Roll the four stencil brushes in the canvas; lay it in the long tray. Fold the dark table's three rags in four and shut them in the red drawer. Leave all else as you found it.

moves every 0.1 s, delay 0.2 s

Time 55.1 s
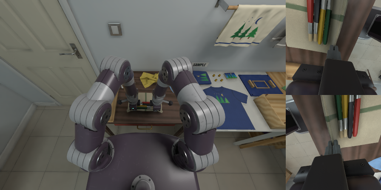C558 R526696342500600501499499600006e533572321 L486696341500600499501499400002e479572321 E500557

hold
hold
hold
hold
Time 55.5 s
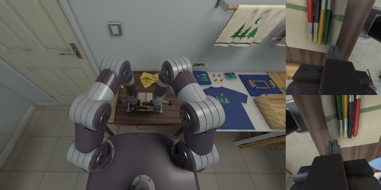C558 R526696342500600501499499600006e533572321 L486696341500600499501499400002e479572321 E500557

hold
hold
hold
hold
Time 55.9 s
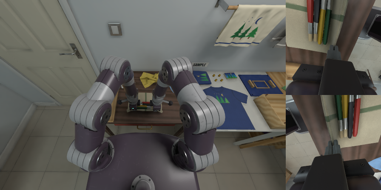C558 R526696342500600501499499600006e533572321 L486696341500600499501499400002e479572321 E500557

hold
hold
hold
hold
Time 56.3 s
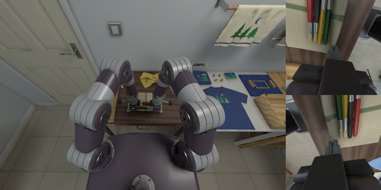C558 R526696342500600501499499600006e533572321 L486696341500600499501499400002e479572321 E500557

hold
hold
hold
hold
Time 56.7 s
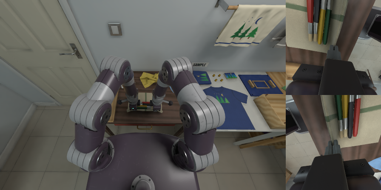C558 R526696342500600501499499600006e533572321 L486696341500600499501499400002e479572321 E500557

hold
hold
hold
hold
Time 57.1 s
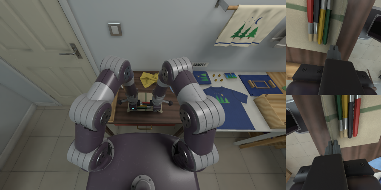C558 R526696342500600501499499600006e533572321 L486696341500600499501499400002e479572321 E500557

hold
hold
hold
hold
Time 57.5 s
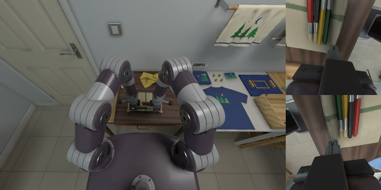C558 R526696342500600501499499600006e533572321 L486696341500600499501499400002e479572321 E500557

hold
hold
hold
hold
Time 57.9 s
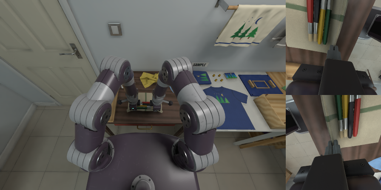C558 R526696342500600501499499600006e533572321 L486696341500600499501499400002e479572321 E500557

hold
hold
hold
hold
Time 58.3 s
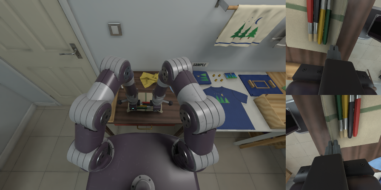C558 R526696342500600501499499600006e533572321 L486696341500600499501499400002e479572321 E500557

hold
hold
hold
hold
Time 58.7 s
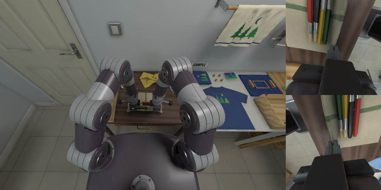C558 R526696342500600501499499600006e533572321 L486696341500600499501499400002e479572321 E500557

R500498502499500500500 L500498501
R500497504497500500500 L500496504498500500500
R500496508495500500500 L500495508496500500500
R501495511494500500500 L500495511495500500500
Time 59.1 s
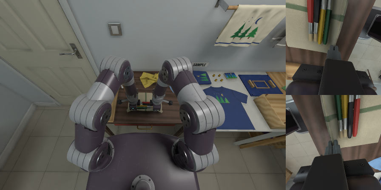C558 R526696342500600500499500600006e533572321 L486696341500600499501499400002e479572321 E500557

R501495513493500500500 L499496513494500500500
R500496513493500500500 L500496514493500500500
R500498513492500500500 L500498513492500500500
R501500512492500500500 L499500512492500500500
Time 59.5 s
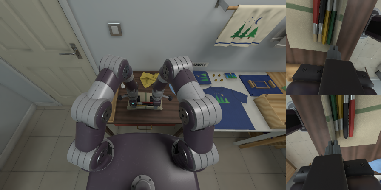C558 R526694347500600490499510600006e534573324 L486694346500600491501491400002e478573323 E500557

R501501509494500501500 L499501509494500500500
R500500506496500500500 L500501506496500500500
R500499502 L500500502498500500500
hold
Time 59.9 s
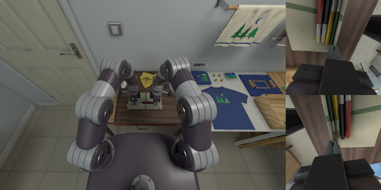C558 R526694352500598480499520598006e535577328 L486694351501598481501481402002e476577327 E500557

hold
hold
hold
L500499500
R500498503 L500497503
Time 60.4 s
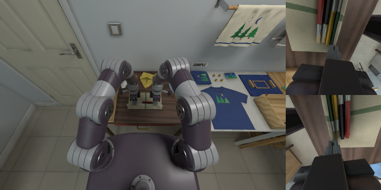C558 R526694352500598479499521598006e535578329 L486694352501598480501480402002e476578328 E500557

R500496506501500500500 L500496506501500500500
R500494511 L500495511502500500500
R500493514502500500500 L500494514
R500495518 L500494517502500500500
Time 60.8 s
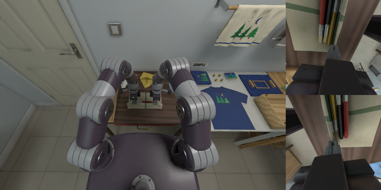C558 R526694354500598480499520598006e535578329 L486693354501598480501480402002e476578328 E500557

R500498519502500500500 L501497519
R501502519 L501501519
R501504519 L500505518
R500507518 L500508518501500500500
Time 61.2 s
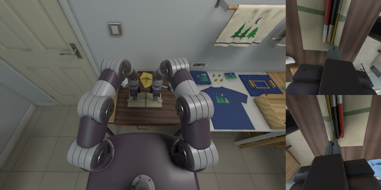C558 R526692361500598482499518598006e536580331 L486692360501598482501482402002e475580330 E500557

R500510516 L500510517
R500512514 L500511514
R500512512 L500512511
R501510508 L500510509
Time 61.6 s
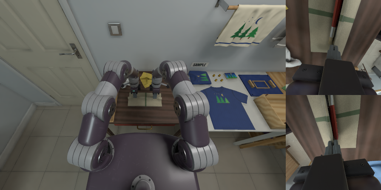C558 R525696369500598482499518598006e536586334 L486696369501598482501482402002e475587333 E500557

R501507505 L500507505
R500503502 L500503502
hold
hold
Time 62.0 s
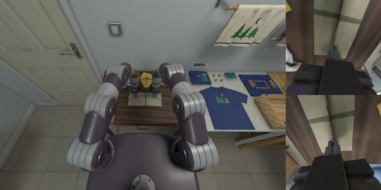C558 R526700373500598482499518598006e536593336 L486700372501598483501482402002e475593335 E500557

R500499499
hold
hold
hold
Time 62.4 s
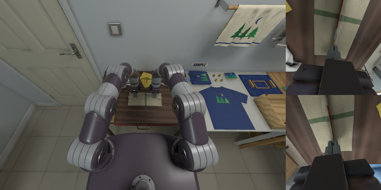C558 R525700373500598482499518598006e536593336 L486700373501599483501483401002e475593335 E500557

hold
hold
hold
hold
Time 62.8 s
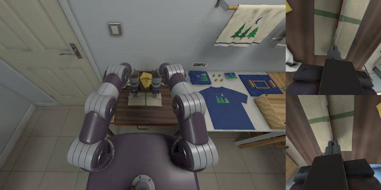C558 R525700373500598482499518598006e536593336 L486700372501599483501483401002e475593335 E500557

hold
hold
hold
hold
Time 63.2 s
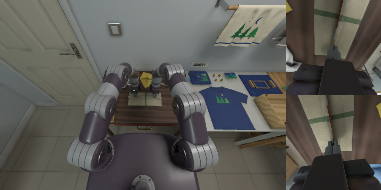C558 R525700373500598482499518598006e536593336 L486700372501599483501483401002e475593335 E500557

hold
hold
hold
hold
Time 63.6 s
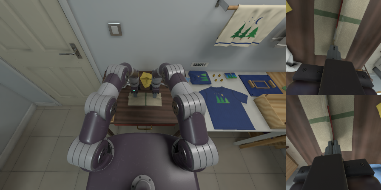C558 R525700373500598482499518598006e536593336 L486700372501599483501483401002e475593335 E500557

hold
hold
hold
R500500500 L500500500
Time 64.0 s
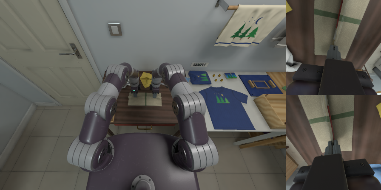C558 R525700373500598482499518598006e536593336 L486700372501599483501483401002e475593335 E500557

R500502501501500500500 L500502501
R500504502 L500504502501500500500
R500506502502500500500 L500506503502500500500
R500507503 L500507503502500500500
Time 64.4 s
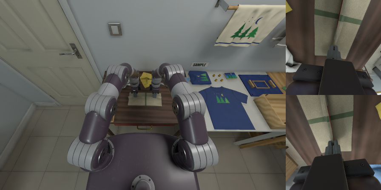C558 R525701374500599483499517599006e536594336 L486701373501599483501483401002e475594335 E500557

R500507503502501500500 L499507503502500500500
R500505503502501500500 L499505502502500500500
R500503501 L500502501
L500500500
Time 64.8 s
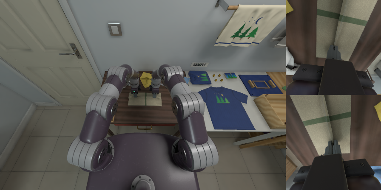C558 R525704375500599485499515599006e536596337 L486704375501599485501485401002e475597335 E500557

hold
hold
hold
hold
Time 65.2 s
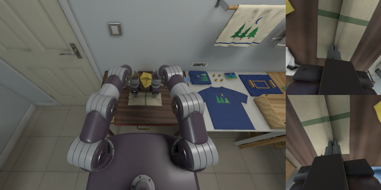C558 R525705376500599486499514599006e536597337 L486705375501599486501486401002e475597336 E500557

hold
R500500503503500500510 L500500503503500500508
R500502508505500500520 L500502507505500500524
R500502512507500500500 L500502512507500500500
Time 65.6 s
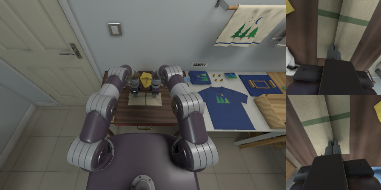C558 R525705376500599486499514599006e536597337 L486705375501599486501486401002e475597336 E500557

R501502515508500500508 L500501515508500500508
R500498514507500499500 L501496514507500500500
R500491510506500499509 L501490510506500500509
R499483504 L500483504
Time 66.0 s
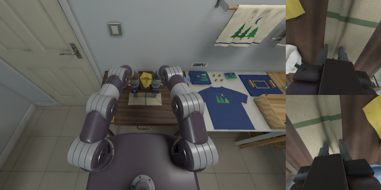C558 R526706381499600496499504600034e536597337 L486706381500600496501496400034e475598336 E500557

R499480498502500500510 L500481498502500500510
R498481493 L501482493
R498486488500500500513 L502485488500500500513
R497491483 L503490483
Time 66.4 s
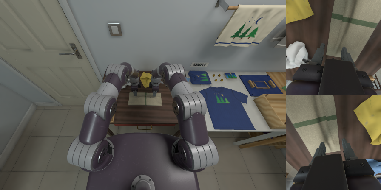C558 R525699383500600501499499600053e536592335 L486699382500600501501501400053e475593334 E500557

R496494480499500500512 L503494479499500500512
R496496477 L503497478
R495497477500500500513 L503498477500500500513
R495498478 L504498478
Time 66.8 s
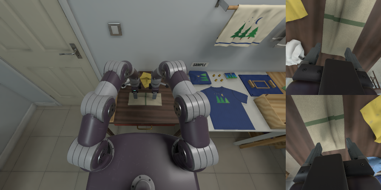C558 R524696376500600500499500600078e535585333 L487696375500600501501501400078e476585332 E500557

R496498480500500500503 L503498479499500500503
R497498485 L502498483499500500500
R498499488 L502498489
L501499494
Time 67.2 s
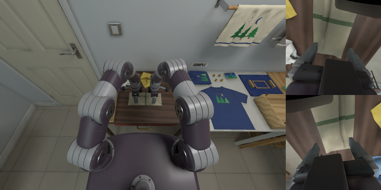C558 R523695368500600501499499600094e534580329 L489695368500600501501501400094e478581329 E500557

hold
R500499499
hold
hold
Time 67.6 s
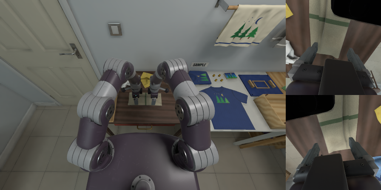C558 R522695366500600500499500600094e533579328 L489695365500600500501500400094e478579328 E500557

R499502499 L500502499
R499506499 L500506499
R499511500 L501511500
R499513500 L501513500
R499512500 L501512500
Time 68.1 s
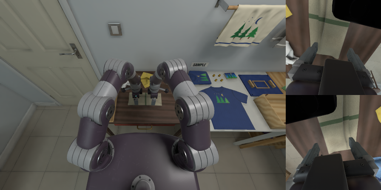C558 R522697366500600500499500600094e533580329 L489697365500600500501500400094e478580328 E500557

R499508499 L501508500
R500504499
hold
R500499499
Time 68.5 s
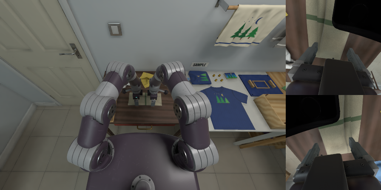C558 R521702366500600500499500600094e532585330 L490702365500600500501500400094e479585329 E500557

hold
L500500499
R500501499 L500501499
R500502499 L500503499
R500504499 L500504499
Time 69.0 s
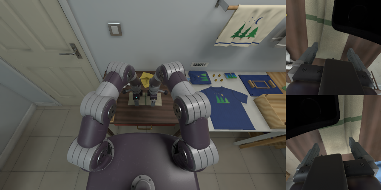C558 R521702366500600500499500600094e532585330 L490702365500600500501500400094e479585330 E500557

R500505499 L499505499
R500505499 L499505499
R500504499 L500505499
R500504499 L500505499
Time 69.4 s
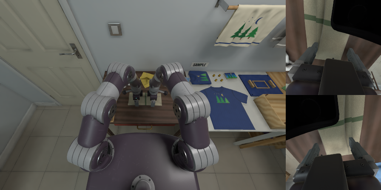C558 R522704366500600500499500600094e532586331 L490704365500600500501500400094e479587330 E500557

R500505499 L500505499
R499505499 L500505499
R499504499 L500504499
R500502499 L500502499
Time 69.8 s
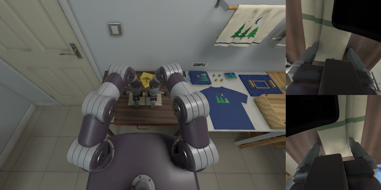C558 R522706366500600500499500600094e532588331 L490706365500600500501500400094e479589331 E500557

hold
hold
hold
R500499499500500500495 L500500500500500500495
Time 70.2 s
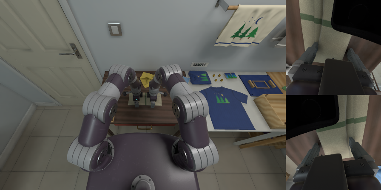C558 R521708366500600500499500600094e532589331 L490708365500600500501500400094e480590331 E500557

hold
R500500499500500500496 L500499499500500500495
hold
R500499499500500500495 L500499499500500500495
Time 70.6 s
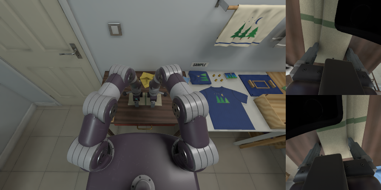C558 R521708365500600500499500600085e532589331 L490708365500600500501500400084e480590331 E500557

hold
R500499500500500500495 L500499499500500500495
hold
hold
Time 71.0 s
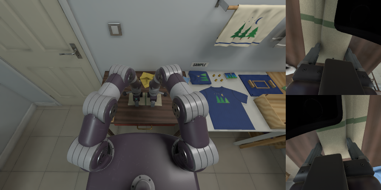C558 R522708365500600500499500600080e532590332 L490708365500600500501500400079e480590331 E500557

hold
R499499499500500500495 L500499499501500500495
hold
R500499499500500500495 L500499499500500500495
hold
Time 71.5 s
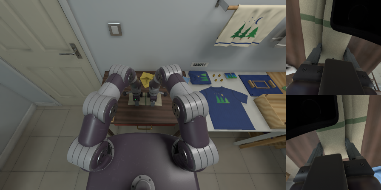C558 R521708366500600500499500600070e532590332 L490708365500600500501500400069e480590331 E500557

hold
hold
R500499499500500500495 L499499499500500500495
hold
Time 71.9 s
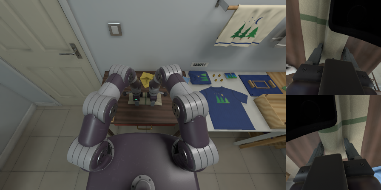C558 R521708366500600500499500600065e532590332 L490708365500600500501500400064e480590331 E500557

R500499499500500500495 L500499499500500500495
hold
hold
hold
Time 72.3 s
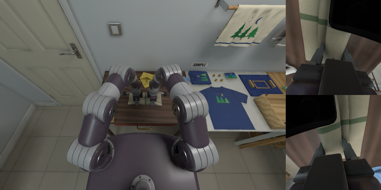C558 R521708366500600500499500600055e532590332 L490708365500600500501500400054e480590331 E500557

R500499499501500500495 L500499500500500500495
hold
R500499499500499500495 L500499499501500500495
hold
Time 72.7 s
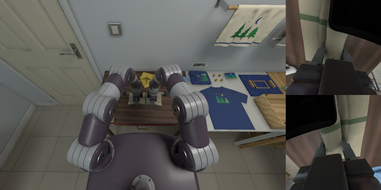C558 R521708366500600500500500600052e532590332 L490708365500600500501500400051e480590331 E500557

R500499499500500500500
hold
hold
hold
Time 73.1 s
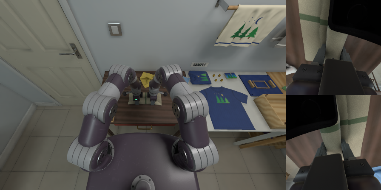C558 R522708366500600500499500600047e532590331 L490708365500600501501501400046e480590331 E500557

hold
hold
hold
hold
